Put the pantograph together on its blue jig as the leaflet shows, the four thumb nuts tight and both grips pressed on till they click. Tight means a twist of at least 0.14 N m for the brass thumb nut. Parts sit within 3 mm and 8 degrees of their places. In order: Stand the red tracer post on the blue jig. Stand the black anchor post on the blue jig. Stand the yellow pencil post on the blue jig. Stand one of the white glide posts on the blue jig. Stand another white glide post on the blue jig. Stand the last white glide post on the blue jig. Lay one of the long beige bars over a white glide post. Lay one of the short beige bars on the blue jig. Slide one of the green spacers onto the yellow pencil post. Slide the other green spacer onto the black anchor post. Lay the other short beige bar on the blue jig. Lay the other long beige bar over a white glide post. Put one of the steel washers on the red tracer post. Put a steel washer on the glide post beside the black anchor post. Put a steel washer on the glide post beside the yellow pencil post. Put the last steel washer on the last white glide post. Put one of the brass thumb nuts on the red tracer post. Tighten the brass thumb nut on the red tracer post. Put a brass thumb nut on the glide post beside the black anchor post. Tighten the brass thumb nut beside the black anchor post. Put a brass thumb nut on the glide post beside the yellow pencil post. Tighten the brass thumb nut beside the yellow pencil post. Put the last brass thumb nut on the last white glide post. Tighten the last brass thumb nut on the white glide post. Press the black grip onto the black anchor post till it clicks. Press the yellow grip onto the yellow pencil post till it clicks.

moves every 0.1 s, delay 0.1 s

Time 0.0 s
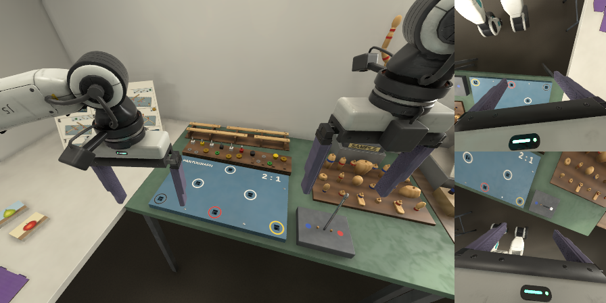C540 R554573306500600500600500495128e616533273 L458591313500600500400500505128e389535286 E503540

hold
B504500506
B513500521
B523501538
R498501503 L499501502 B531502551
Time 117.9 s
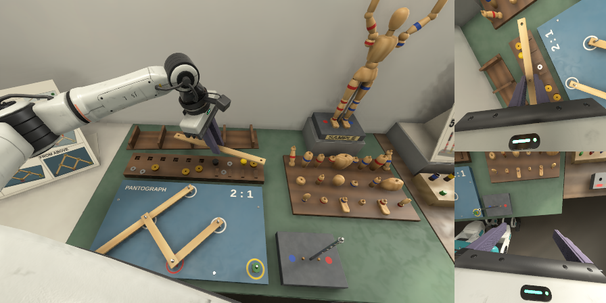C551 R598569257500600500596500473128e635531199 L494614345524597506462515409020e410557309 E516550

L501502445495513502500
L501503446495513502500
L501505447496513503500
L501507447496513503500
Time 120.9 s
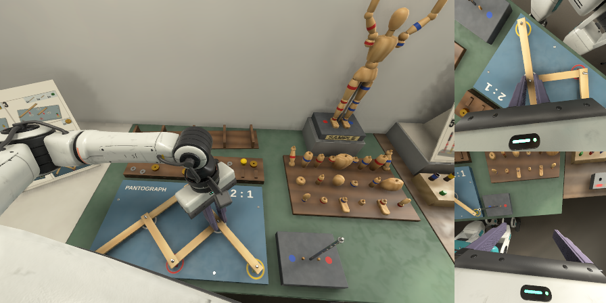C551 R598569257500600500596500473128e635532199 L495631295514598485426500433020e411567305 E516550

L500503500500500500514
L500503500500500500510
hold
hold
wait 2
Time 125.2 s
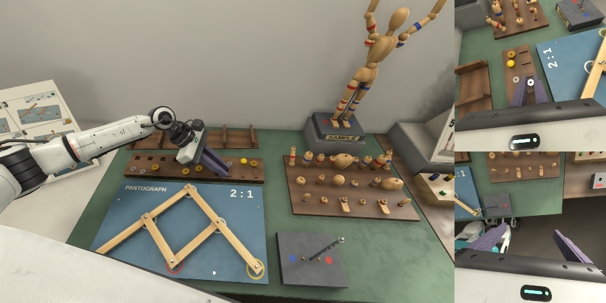C551 R598569257500600500596500473128e635531199 L500634340564576489483500401017e402572297 E516550

hold
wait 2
L500491500
L500480500
L499469497500502500500
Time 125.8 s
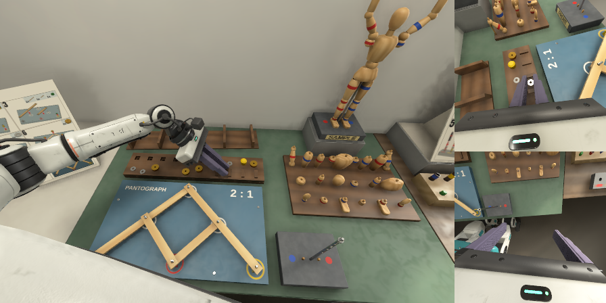C551 R598569257500600500596500473128e635531199 L500631340564577490483500401016e401572297 E516550

L496465490499503500500
L490469477500505500500
L484477464500507500500
L481484456499508500500
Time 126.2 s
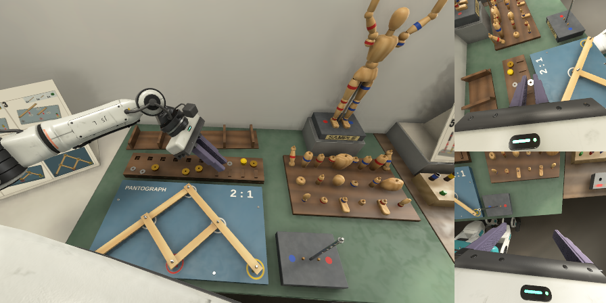C551 R598569257500600500596500473128e635531199 L497618332562577487478501402016e396566296 E516550

L480489454499508500500
L480493453499508500500
L480496453499509500500
L480498453499509499500
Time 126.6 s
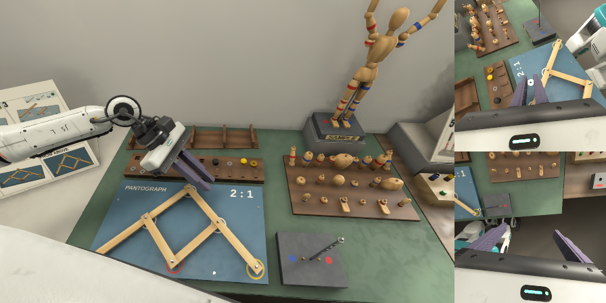C551 R598569257500600500596500473128e635531199 L488613312560577479467501406016e385560288 E516550

L480499453499508499500
L480501453499508500500
L479503453499508500500
L479506454499508500500
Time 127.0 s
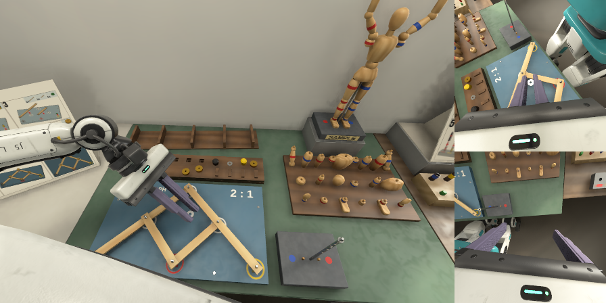C551 R598569257500600500596500473128e635531199 L479613291558577472456501410016e375552277 E516550

L480509456500508500500
L484513463500507500500
L488517472499506501500
L493517485
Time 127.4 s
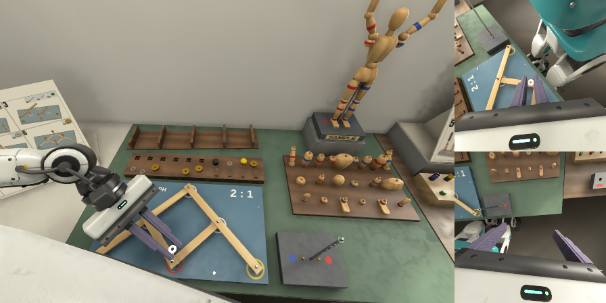C551 R598569257500600500596500473128e635531199 L471618274555577466446501416016e369542269 E516550

L497514495500501500500
L500508499
L500503500
L500501501
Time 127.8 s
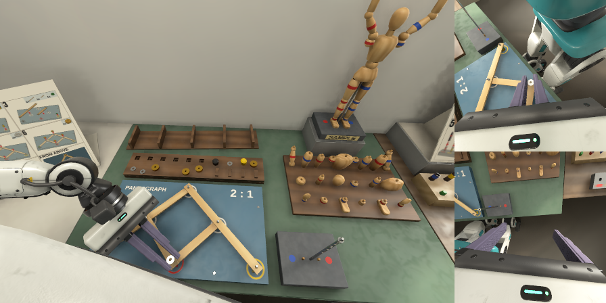C551 R598569257500600500596500473128e635531199 L470623271554576464445500417016e370543268 E516550

hold
hold
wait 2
L500501500
L500503500
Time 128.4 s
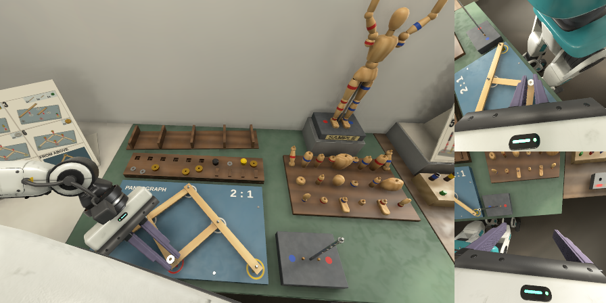C551 R598569257500600500596500473128e635531199 L470623271554577465445500417016e370543269 E516550

L500506500
L500508500
L500509500
L500509500
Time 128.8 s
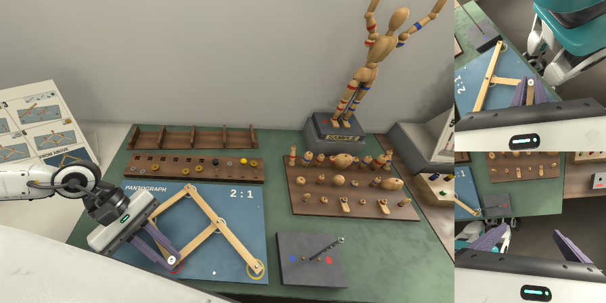C551 R598569257500600500596500473128e635531199 L470626271554576464445500417016e370544269 E516550

hold
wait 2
L500500500500500500515
L500500500500500500512
hold
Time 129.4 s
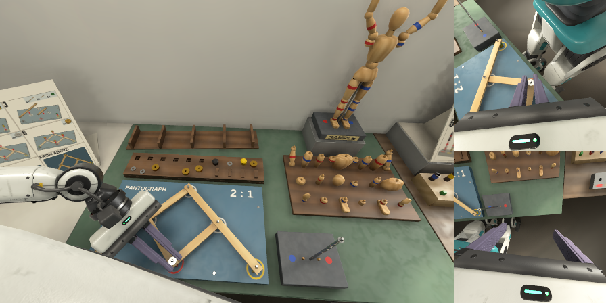C551 R598569257500600500596500473128e635531199 L470628271554577465445500417016e370546269 E516550

hold
hold
hold
L500495500
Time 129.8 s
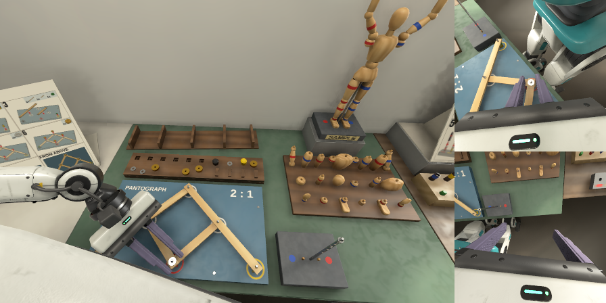C551 R598569257500600500596500473128e635531199 L470628271554577465445500417028e370546269 E516550

L500486500
L496478507500498501500
L489475520501496502500
L483477531502495503500
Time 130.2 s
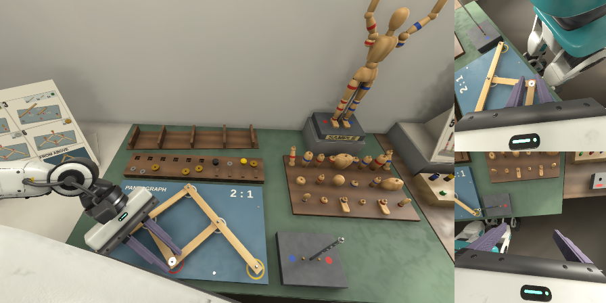C551 R598569257500600500596500473128e635531199 L469620274554577466447500415028e369539267 E516550

L478484540502493503500
L476490544502493503500
L475494546502493504500
L474496546502493504500
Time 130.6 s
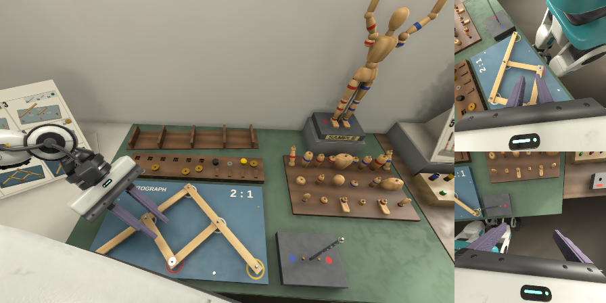C551 R598569257500600500596500473128e635531199 L460614289553581473454500411028e368534265 E516550

L474499546502493504500
L474502546502492504500
L474504546502492504500
L474506546501493504500
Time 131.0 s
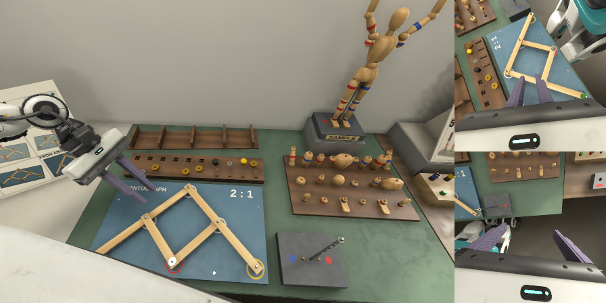C551 R598569257500600500596500473128e635531199 L449613309551584481464500407028e368536266 E516550

L475509546501493505500
L475513544502493505500e507514515
L475518543502493505500e509514516
L479523536502493504500
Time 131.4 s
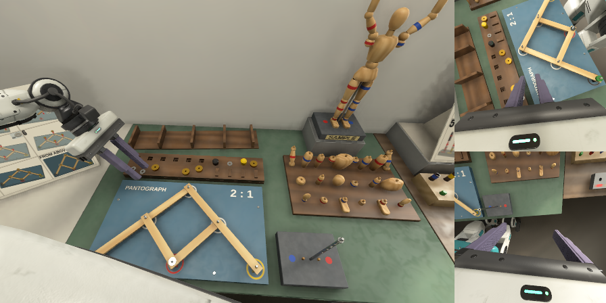C551 R598569257500600500596500473128e635531199 L435618332546588488476500403028e372545274 E516550

L487529523501494504500
L493528512501496503500
L498522504
L499514500
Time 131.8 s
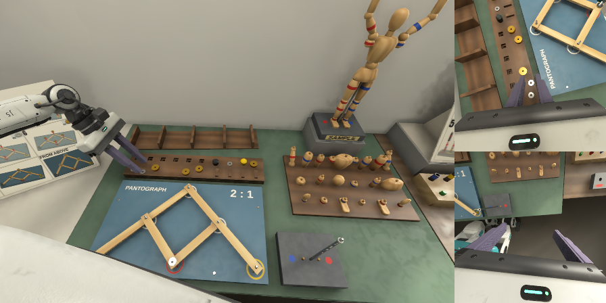C550 R596568254500600500596500472128e632531195 L430628339544590491482499402028e373549277 E516550

L500506500
hold
hold
L500500500
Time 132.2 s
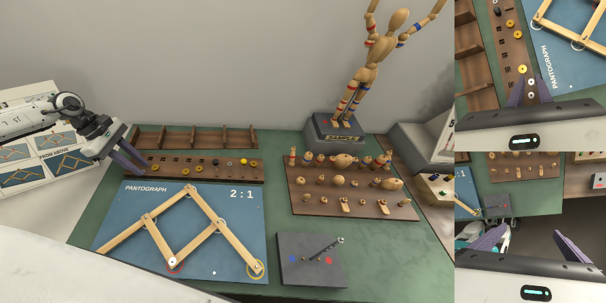C550 R596568254500600500596500472128e632531196 L429631339543590492482500402028e374550277 E516550

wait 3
L500504499
L500507499
L500507499
L500504500
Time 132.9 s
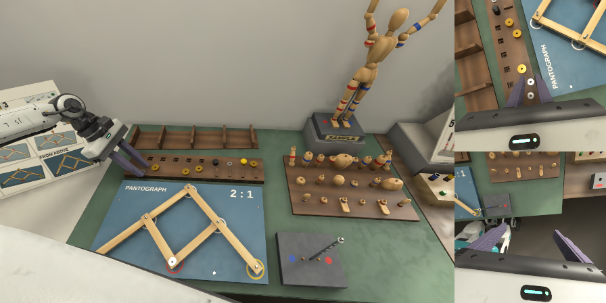C550 R596568254500600500596500472128e632531196 L429633339543590492482500402028e374550277 E516550

hold
hold
L500501500500500500472
hold
hold
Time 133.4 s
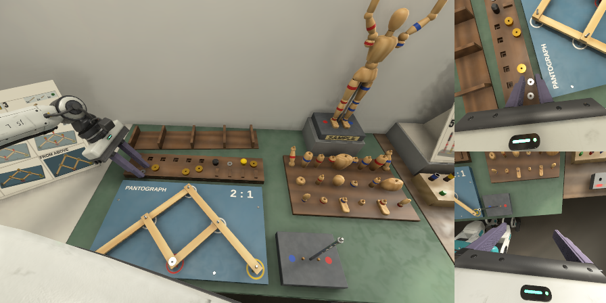C550 R596568254500600500596500472128e632531196 L429634339543590492482500402028e374551278 E516550

hold
hold
hold
L500490500
L501478499
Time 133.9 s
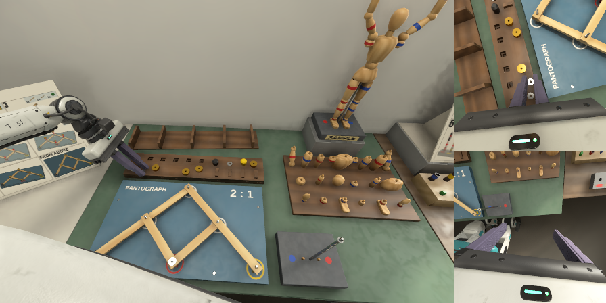C550 R596568254500600500596500472128e632531196 L429634339543590492482500402017e374551278 E516550

L503467495500499500500
L505462488500497500500
L510468474500496500500
L515477460500495499500
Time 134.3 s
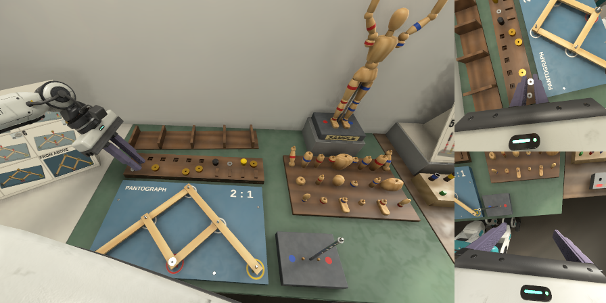C550 R596568254500600500596500472128e632530196 L431621336543590494485500401017e371544274 E516550

L519487452499494499500
L520494450499494499500
L520500449499494499500
L518505451499494500500
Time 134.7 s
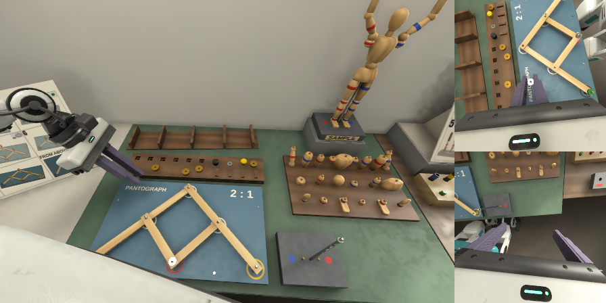C550 R596568254500600500596500472128e632531196 L438614317543590498493501400017e365530262 E516550

L516511459499494500500
L512516469500495499500
L507517483
L502514494
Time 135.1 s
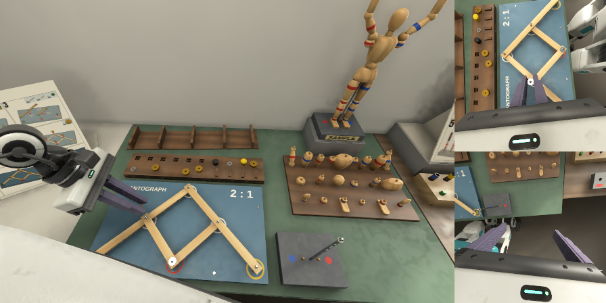C550 R596568254500600500596500472128e632531196 L445618299544590501502500400017e365521256 E516550

L500509500499500500500
L500504501
L500502500
hold
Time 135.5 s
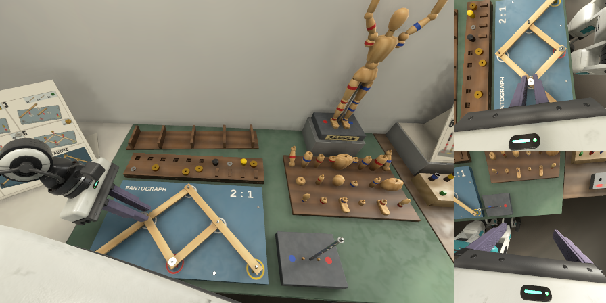C550 R596568254500600500596500472128e632531196 L446623297544590501503500400017e365523257 E516550

L500500500
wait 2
L500501500
L499503500
L499506500
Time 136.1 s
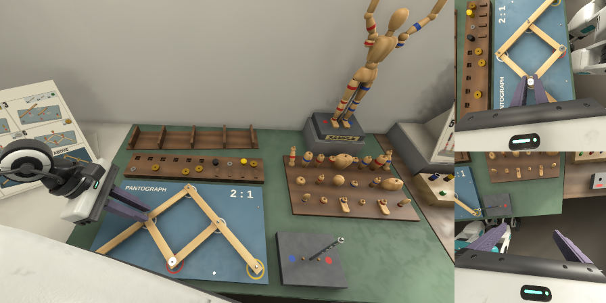C550 R596568254500600500596500472128e632531196 L446623297544590501503500400017e365523257 E516550

L500507500
L500508500
L500509500
L500506500
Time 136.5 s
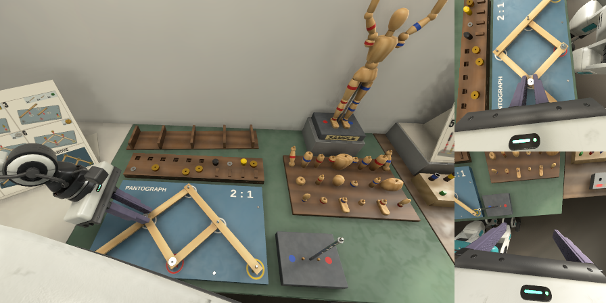C550 R596568254500600500596500472128e632531196 L445626297544590501503500400017e365524259 E516550

hold
hold
hold
hold
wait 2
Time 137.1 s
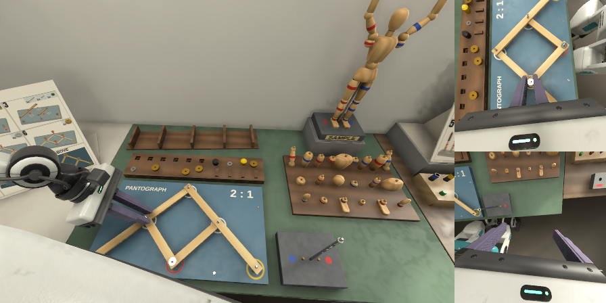C550 R596568254500600500596500472128e632531196 L445627297544590501503500400017e365525259 E516550

hold
L500500500500500500514
L500500500500500500512
hold
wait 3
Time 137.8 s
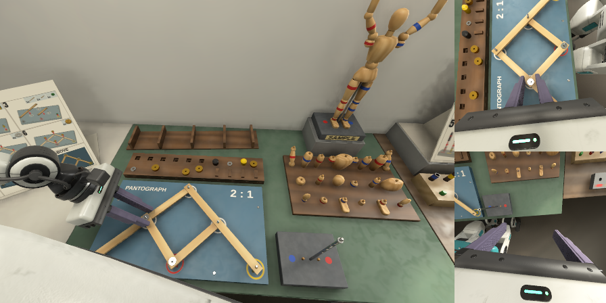C550 R596568254500600500596500472128e632531196 L445627297544590501503500400029e365525259 E516550

L500495500
L500485501
L506477506500497500500
L516475514500493500500
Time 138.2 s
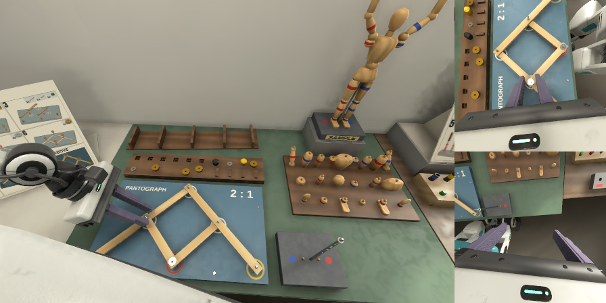C550 R596568254500600500596500472128e632530196 L445624297544590501503500400029e365523258 E516550

L526477523500491500500
L534483530500490500500
L538489533500489500500
L539493535500489500500
